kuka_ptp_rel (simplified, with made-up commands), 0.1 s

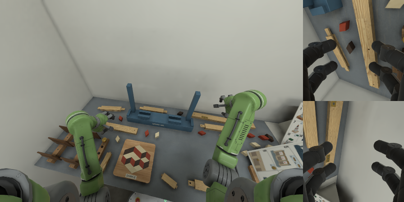R joints 29 -14 72 79 40 -120 14, 534 -449 244, 57 -33 -76, 81 7 58, 58, tips 18 -37 147, 18 37 147, -18 36 147, -18 -36 147. L joints 17 -30 60 106 57 -129 10, 478 270 165, 56 -2 -83, -75 42 -51, 50, tips 18 33 147, 18 -32 147, -18 -33 146, -18 33 147. Torso joints 727. Base. Head 0 45. Camera 113 0 716, 71 0 -71, 0 -100 0

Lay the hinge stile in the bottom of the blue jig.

R: PTP_REL {A1 1.28, A2 3.68, A3 -1.75, A4 -4.81, A5 0.13, A6 0.24, A7 -0.22}
R: GRIP(58.3)
L: GRIP(49.8)
